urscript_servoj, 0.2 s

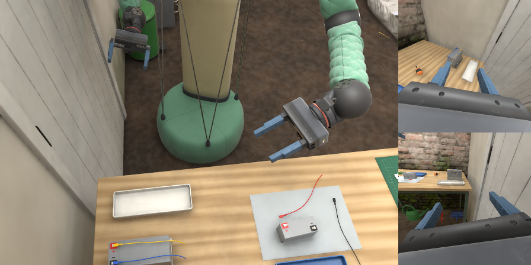R joints -40 23 -20 124 69 16 99, 400 -157 941, 97 25 -7, 26 -92 29, 110. L joints 1 31 6 111 85 -60 127, 716 340 1118, 59 -74 -31, -79 -61 -3, 62. Torso joints 945. Base. Camera 1114 287 1749, -52 -14 -84, -26 97 0
servoj([-0.6999, 0.4024, -0.3450, 2.1682, 1.2117, 0.2811, 1.7366]) # right
rq_move(0) # right
servoj([0.0179, 0.5325, 0.1064, 1.9287, 1.4776, -1.0494, 2.2253]) # left
rq_move(112) # left
set_torso([0.945])
set_base([0.000, 0.000, 0.0000])

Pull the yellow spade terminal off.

servoj([-0.6998, 0.4041, -0.3462, 2.1685, 1.2105, 0.2824, 1.7378]) # right
servoj([0.1189, 0.5235, 0.0088, 1.8539, 1.4237, -1.0667, 2.2414]) # left
rq_move(129) # left
set_base([0.000, 0.000, -0.0005])
